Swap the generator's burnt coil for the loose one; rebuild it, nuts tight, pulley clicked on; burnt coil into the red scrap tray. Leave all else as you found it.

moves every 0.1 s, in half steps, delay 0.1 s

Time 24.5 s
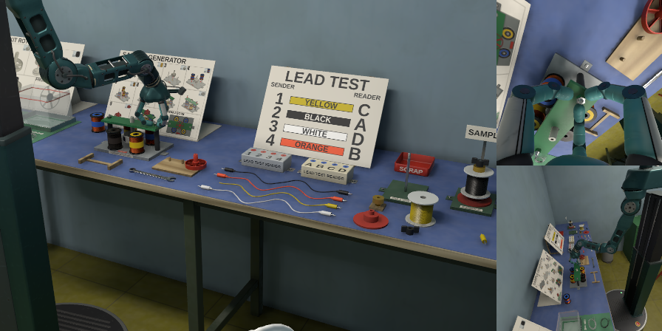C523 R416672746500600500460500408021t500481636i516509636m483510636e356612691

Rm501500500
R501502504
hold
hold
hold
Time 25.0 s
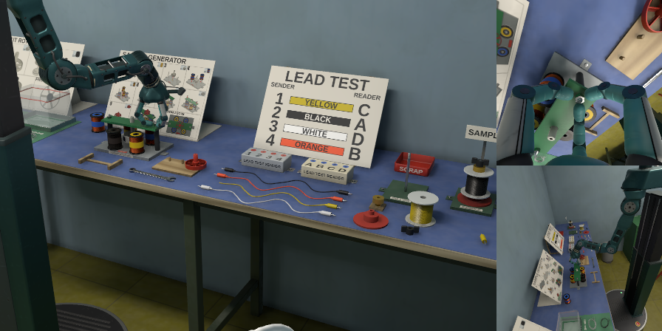C523 R416673746500600500460500408020t500481636i516509636m484509636e356612691

hold
R513500503
R523502502
R519500486
R506500469
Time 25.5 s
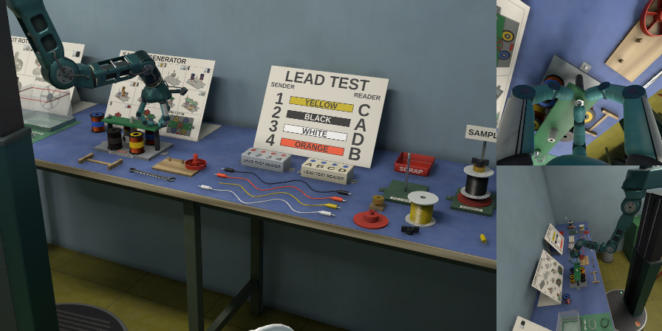C523 R419673746500600500460500408023t500481636i516509636m481511638e357612692

R487500477
R468500496
R461500515
R458502522
R480504524t500504499
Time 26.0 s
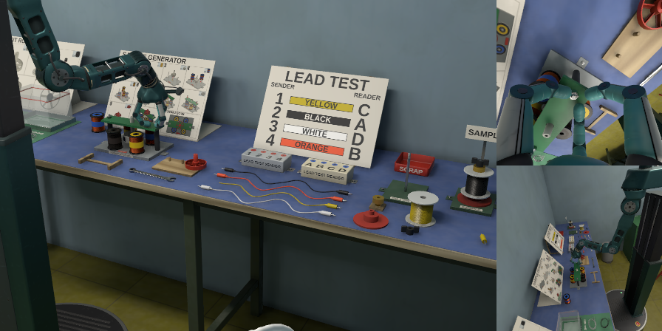C523 R413673745500600500460500409022t500479637i516509636m484509637e353613689

R510500528t500503499
R532498526t500501500
R541498522
R535500505t500499500
R519502478i497498499
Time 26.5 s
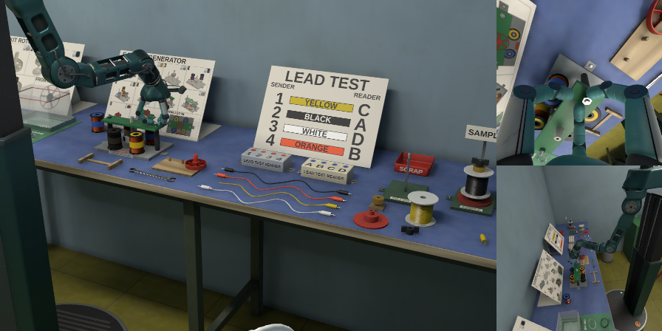C523 R419673749500600500460500408021t500482636i517510636m484509637e358611694

R503500460i499499500
R497498453
R487498468
R473500493
R463502515
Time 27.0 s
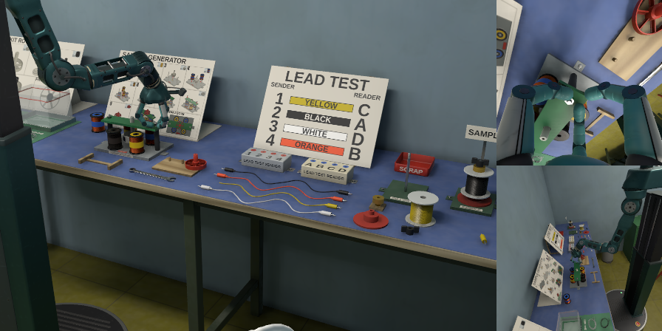C523 R417672742501600501459501409022t500479637i516509636m484509637e355613689

R455504525t500502499
R475504528t500504498
R506500528
R532498524t500501500
R541498522i498499499
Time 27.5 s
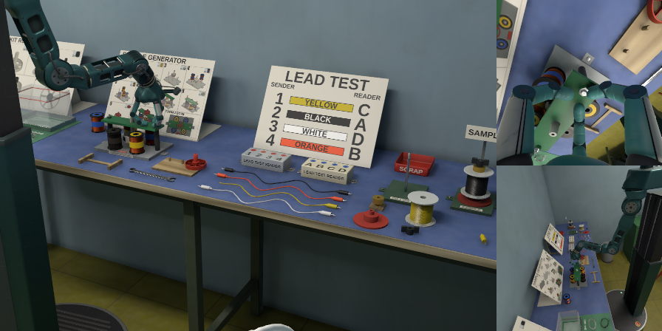C523 R414673748500600500460500409023t500482636i520511638m484509637e356612692

R537498506
R519502480i497498498
R504500462i499500500
R497500453
R487498468
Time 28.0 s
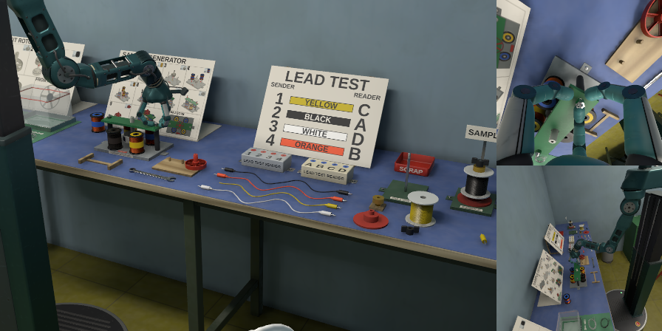C523 R418673744500600500460500408022t500482637i516509637m482510637e357612691

R473500493
R464502514
R457504524
R474504526
R506498528
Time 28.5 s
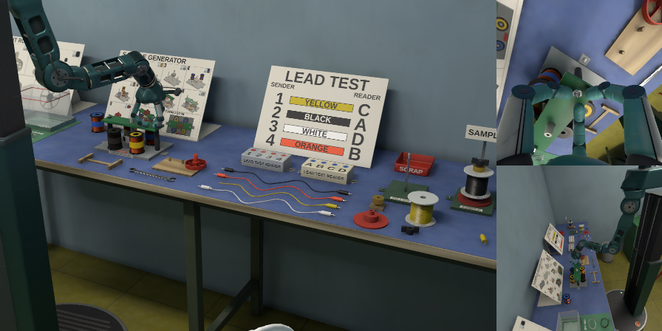C523 R412673747500600500460500408021t500481637i516509637m484509637e353613690

R532498524
R541498522i498499499
R535500505i495497497
R519502478
R503500460i499500500
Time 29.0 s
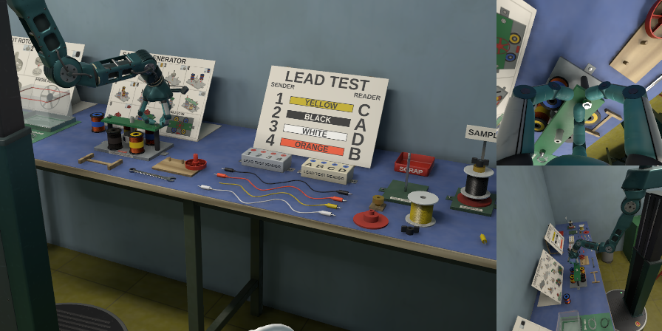C523 R419673749499600501460500408022t500482637i516509636m482510637e358611693

R497498451
R487498466
R473500493m502499499
R465504516
R457506524
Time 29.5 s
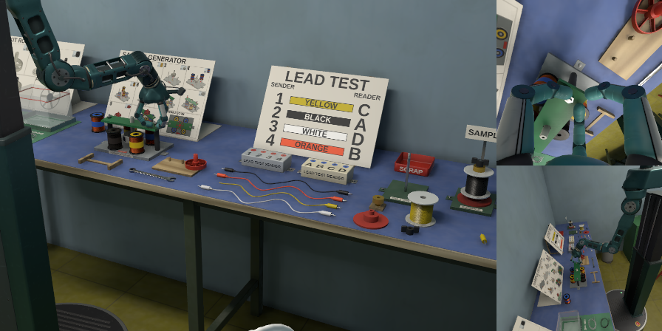C523 R416672744501600501459501409022t500478638i516509637m484509637e354613689

R472506527t500503498
R506498528t500503498
R530496525t500501500
R541496522i498499499
R540498508t500499501i496498498
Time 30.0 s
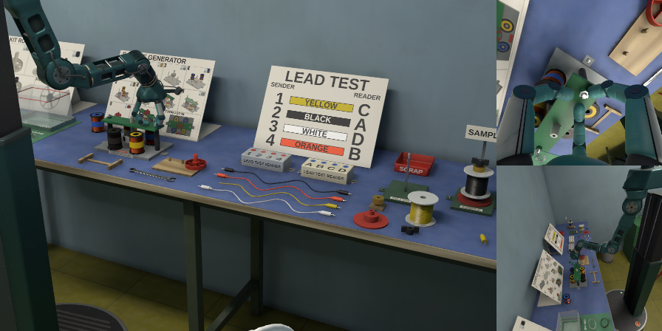C523 R416672749500600501460501409022t500482636i518511638m484509636e357611693

R522504481t500499500i497498498
R504502462i499500499
R497500451
R486498464
R473500493
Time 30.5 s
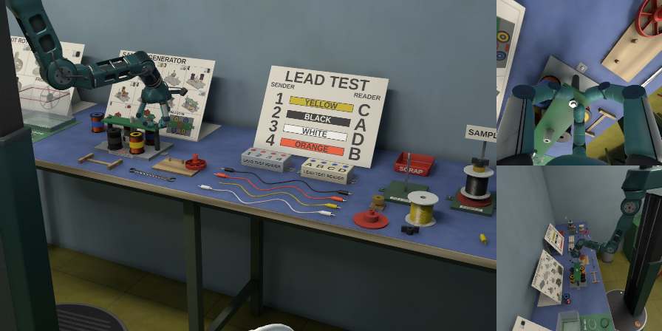C523 R417672742500600501460501409021t500481637i516509636m483510637e356612690

R465502516
R459504524t500503499
R472504527
R503498526t500504498
R522498506t500501499
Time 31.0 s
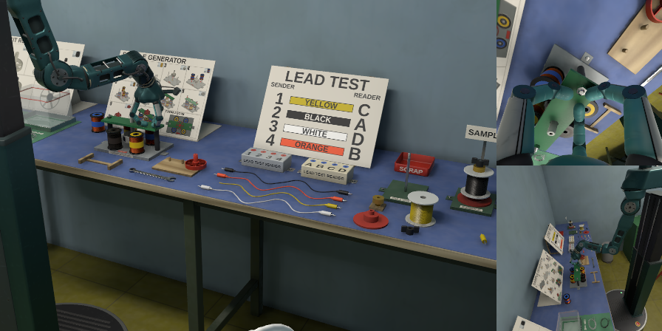C523 R412673747500600500460500409022t500482636i518510637m484509636e354613691

R527498492t500499500
R521500492
R508502498
hold
hold
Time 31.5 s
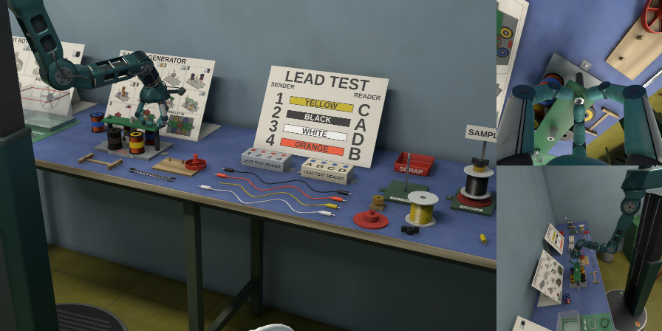C523 R416673746500600500460500408021t500481636i516509636m484509636e356612691

Rt500503500i498499500m502499500
Rt500505500i496498500m504497500
Ri496498500
Rt500504500i496498500m504497500
Rt500499500i498499500m501499500
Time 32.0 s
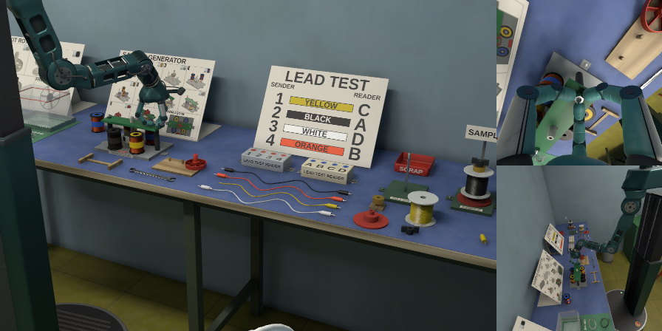C523 R416673746500600500460500408012t500486636i513507636m488507637e356612691

Rt500504497i494496496m507496495
Rt500509493i488493490m513493489
Rt500511493i486492488m514492488
R500500500500496500500t500509494i488493490m511493491
R500498500500472500500t500508495i489494492
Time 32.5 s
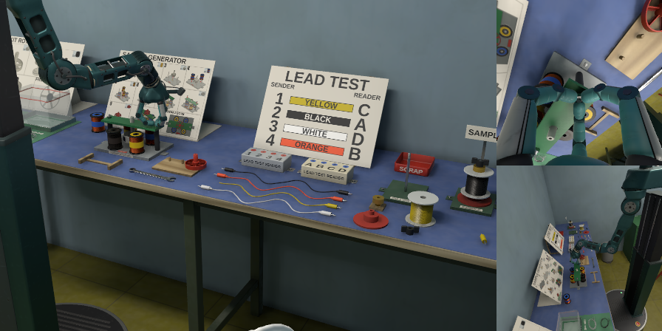C523 R416673746500600500461500408007t500488635i511506635m490506635e356612691

R500496500500444500500t500507495i490494492m510494492
R500496500500430500500m509494493
R500496500500426500500t500508494i489493491m511494491
R500496500500426500500t500509494i488493490m512493490
R500494500500430500500t500510493i487492488m513492489
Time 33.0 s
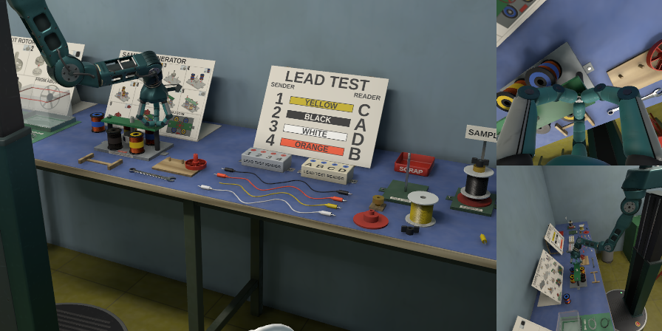C523 R416672746500600500517500401007t500488635i511506635m490506635e363610694

R500498500500456500500i487492489
R500500500500482500500t500509494
Rt500508495i489493492m511493492
Rt500505496i492495494m508495494
R500496500i492495494
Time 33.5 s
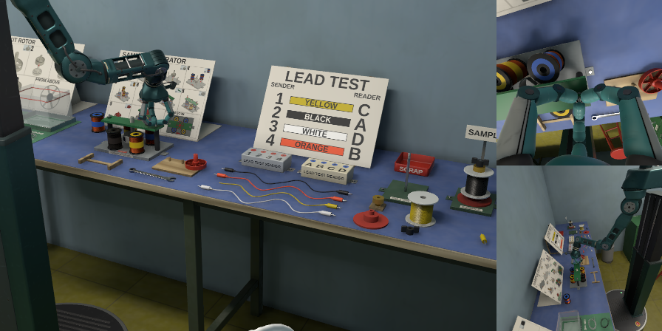C523 R416672746500600500537500407007t500488635i510506635m490506635e366608695

R500482500i492495494
R501468496500502500500t500506496i492495494
R507468479500504500500
R515482458500508500500i491494493
R527508432501514502500
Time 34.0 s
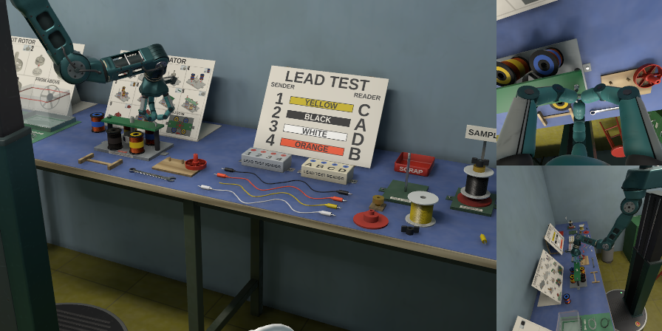C523 R418666742501600501534500406007t500487635i511506635m490506635e365609693

R536534413501520502500
R540552404498522501500
R541558401498522499500t500507496i491494493m509494493
R540562404499520498500t500508495i489493491m511493491
R537564411500520500500t500509494i488492490m512492490
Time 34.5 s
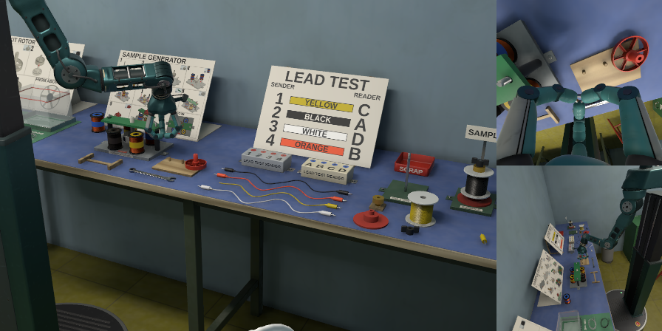C523 R427679718500600501516501401007t500488635i511506635m490506635e367610685

R528564430498518501500t500510493i487491489m513492489
R520560453498514499500i487491489m513492489
R510550476499508498500i487491489
R502538493
R500528500t500509494i488492490
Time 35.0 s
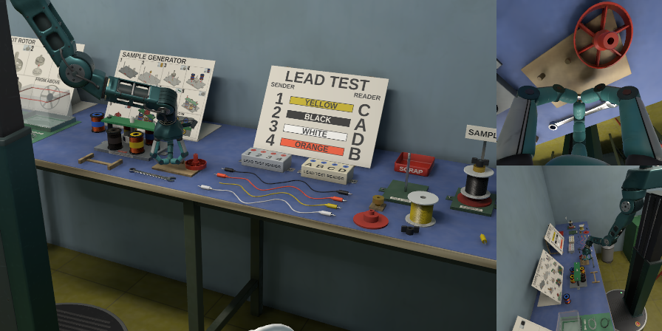C523 R432693707500600501506501400007t500488634i510506634m490506635e373607682

R498520501t500506497i492494494m508495494
R500512500t500502499i497498498m503498498
Rt500499500i501500500m499500500
hold
Rt500498499i501501499m499501499
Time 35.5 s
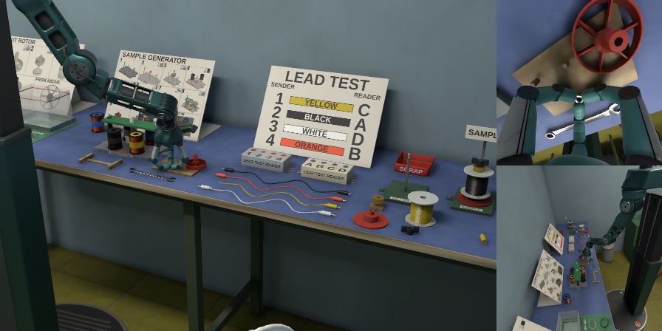C523 R432696707500600500506500400010t500486635i512507635m489506635e375606682

Rt500498499i501501499m498501499
Rt500497500i502501500
Rt500498500
Rt500499501i502501501m498501501
Rt500499501m498501501
Ri502501501m498501501
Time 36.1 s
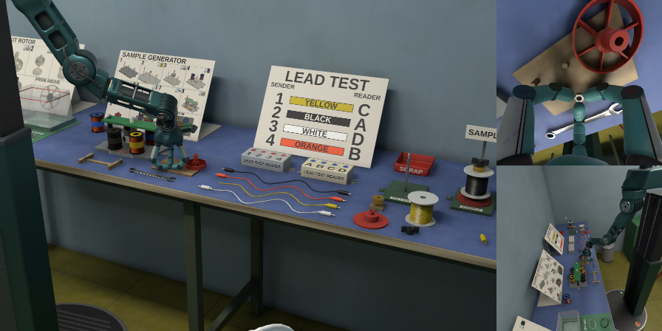C523 R432696707500600500506500400018t500482636i515509636m485508635e375606682

Rt500499501m498501501
hold
R500498500
R500486500i500500501
R499470502i501500501
R491446511500496500500t500499500
R477428521500490500500
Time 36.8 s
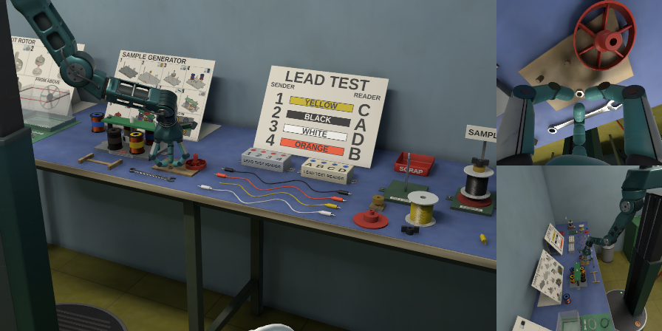C523 R431690708500600501507501400020t500482636i516509637m484509636e371608682

R459424540500486500500
R443434555498484501500
R432448569498484501500
R427460574500484500500
R422470578501484502500
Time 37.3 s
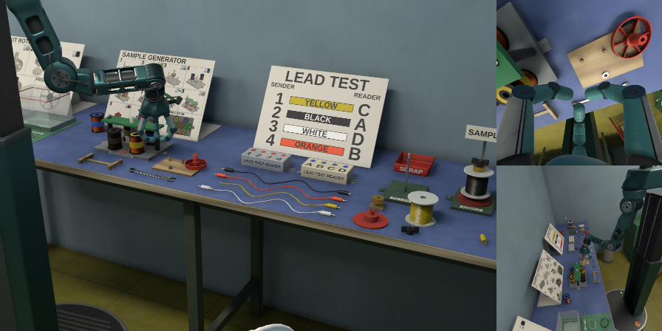C523 R417674723501600500520500402020t500481636i516509637m484509636e358613684

R422476578501484502500
R422478578501484502500
R422478578502484501500
R422478578502484501500
R422478578502484501500
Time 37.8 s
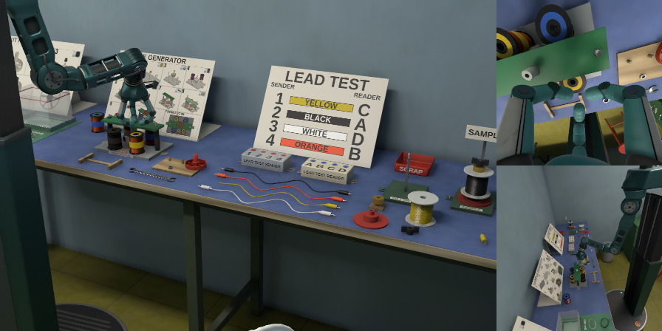C523 R397668743500600500534500406020t500481636i516509637m484509636e350614687

R422478578500484500500
R424480577500484500500
R426484577502484501500
R429490572502486501500
R441506558501488502500
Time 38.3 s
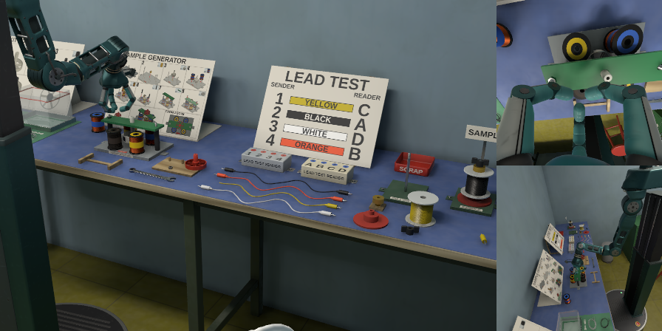C523 R377664762501600500547500412020t500481636i516509637m484509636e348613693

R459524540501490502500
R481534520
R493534506
R500530500
R501524498
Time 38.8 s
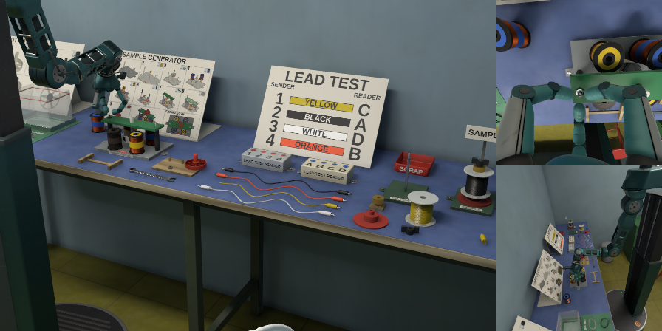C523 R372671768500600500551500414020t500481636i516509637m484509636e348613696

R502514499
hold
hold
hold
R505500511
R513500517
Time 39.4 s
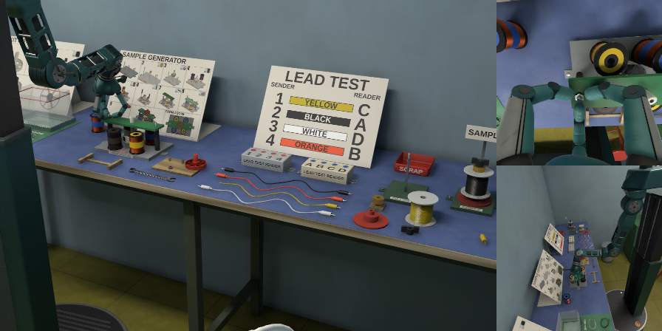C523 R372673768500600500550500414020t500481636i516509637m484509636e348613696

R523498508
R528498488
R511500478
R484502473
R466500476
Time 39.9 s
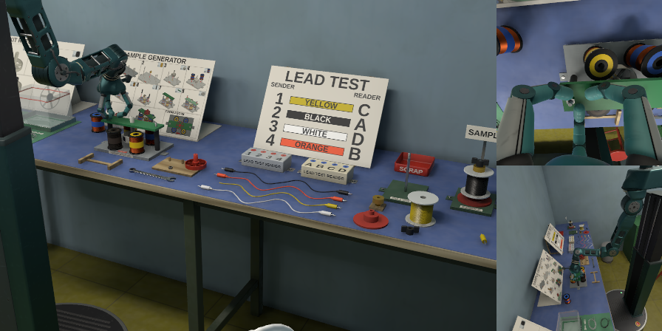C523 R376672767500600501550501414021t500480637i516509637m484509636e348613695

R454502477
R464502498t500504498
R482500524
R499500540t500501500
R508500550
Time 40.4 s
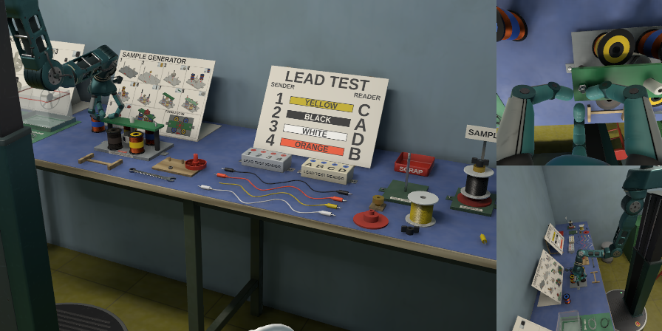C523 R369673766500600500550500413024t500482636i520512639m484509636e346613695

R517502533i495497497
R528502505
R534498480
R539498468
R524498466i501500500
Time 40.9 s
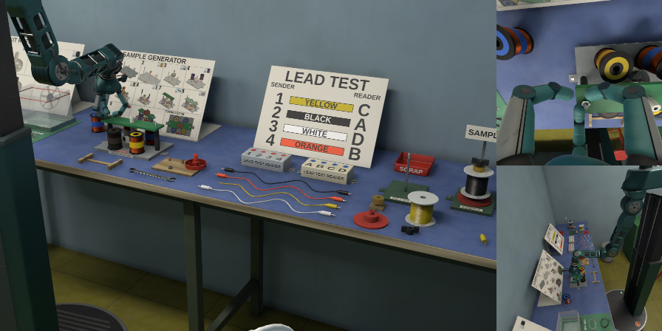C523 R373673770500600500550500414022t500482636i516509636m481511638e349612698

R494500472
R469502478
R453506480
R452506493
R476498519t500503498
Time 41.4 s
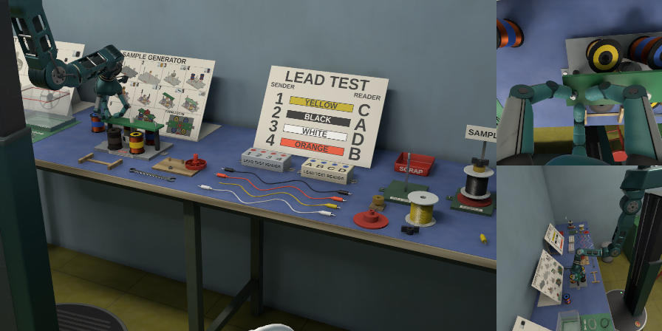C523 R370673765500600500550500413021t500481637i516509636m484509636e346614692

R498498538t500500499
R510500549t500499500i496498499
R518502536t500499501i494496498
R527502507
R533498483i499500499
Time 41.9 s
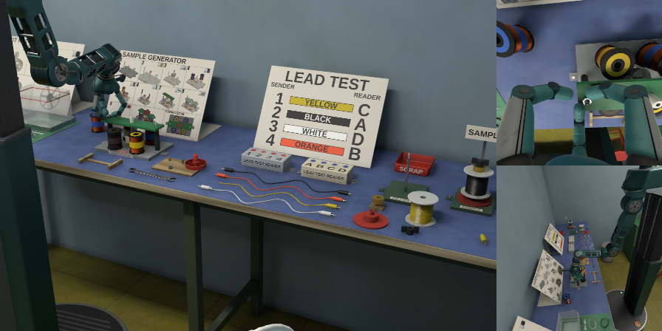C523 R371673772499600500550500414022t500481636i516509637m483510636e349612699

R539498468i501500500
R527498463
R496500470m503498499
R469504479m501500500
R451506482t500504498
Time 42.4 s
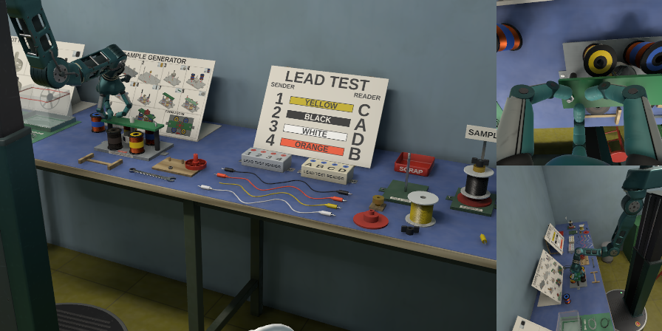C523 R376672766500600502550501413023t500478638i516509636m484509636e347613694

R457504495
R479498520t500504498
R498498538t500501500
R508500550t500499500i497498499
R520502536i495497497
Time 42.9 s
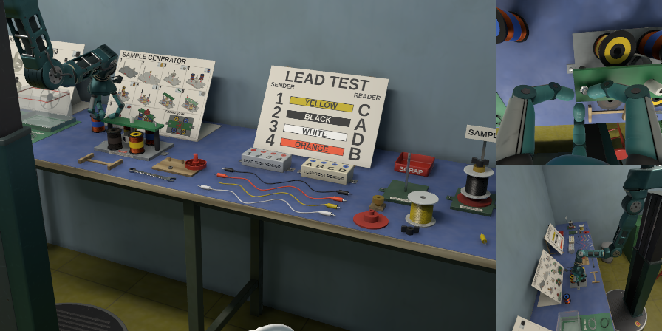C523 R370672768500600500550500413023t500482636i520512638m484509636e347613697

R527502507i496498498
R533498483i499499499
R537496469
R520498467i501500500
R493502473
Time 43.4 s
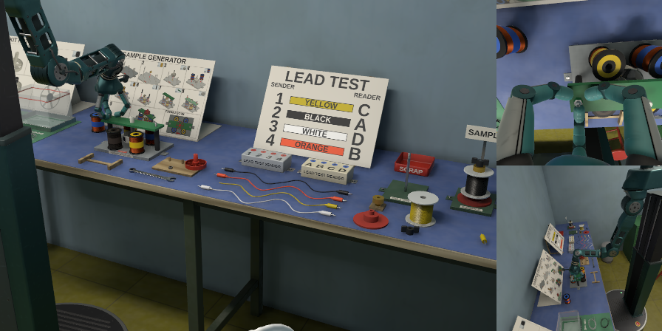C523 R376672768500600500550500414021t500481636i516509636m483510637e349612696

R467504480
R451506480t500503499
R455504494
R479498520t500503499
R499498540t500501500
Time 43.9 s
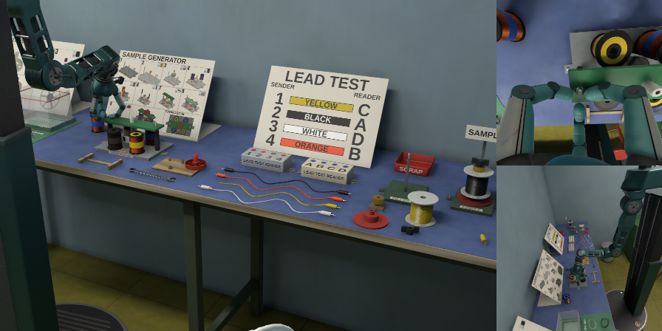C523 R369673765500600500550500414022t500481636i518511637m484509637e346614693

R510500551
R518502536t500499500i495497498
R526502505i496498499
R532498481i499499500
R537496469
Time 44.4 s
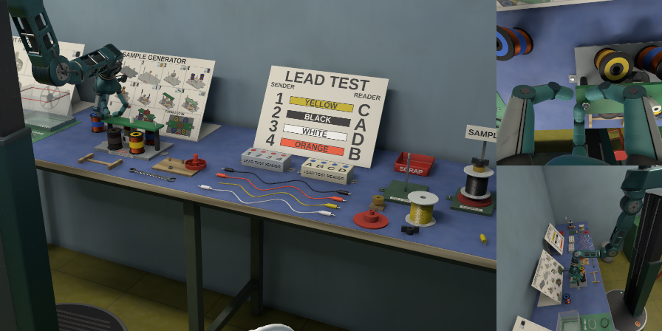C523 R372673771499600499550500414022t500481636i516509636m481511638e349612698

R521498469m504498498
R493500473
R467504480
R451506480t500503499
R457504495t500505498
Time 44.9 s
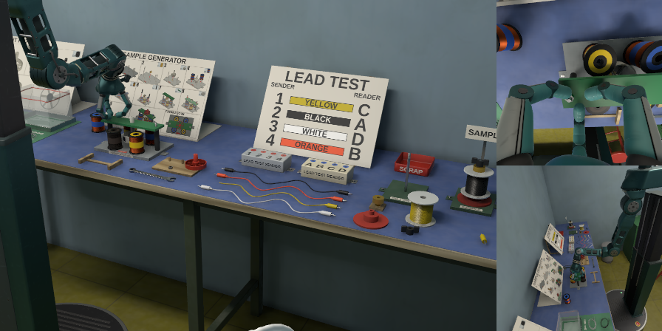C523 R373673766499600501550501413022t500478638i516509636m484509636e346614693

R479496520
R498498538t500501500
R509500547t500499500
R518502534
R527502507i496498498
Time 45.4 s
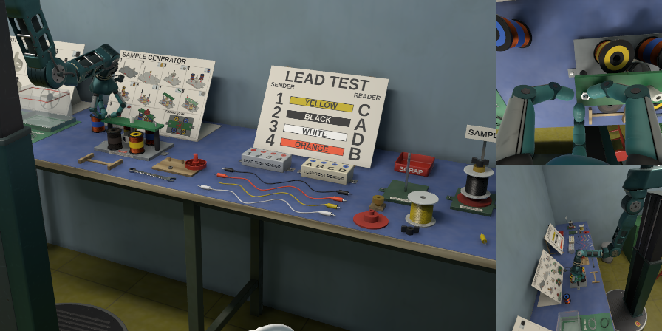C523 R370672771499600500550501414021t500481636i518510637m484509636e348612698

R533498483i499499499
R537498469m501499500
R521498469i501500500
R493500473m503498498
R467502480m501499499
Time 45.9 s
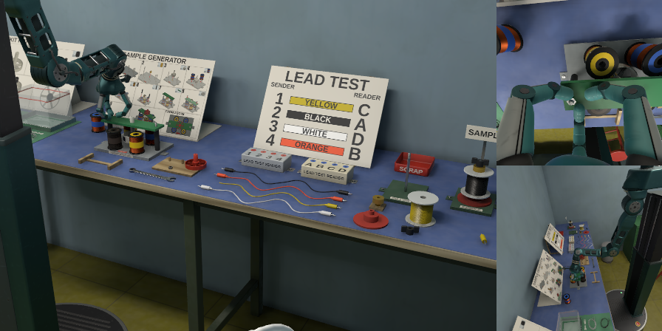C523 R376672767500600501550501414022t500479637i516509636m483510637e348613695

R453506480t500503499
R459504495t500505498
R479498520
R499498540t500501499
R509500547t500499500
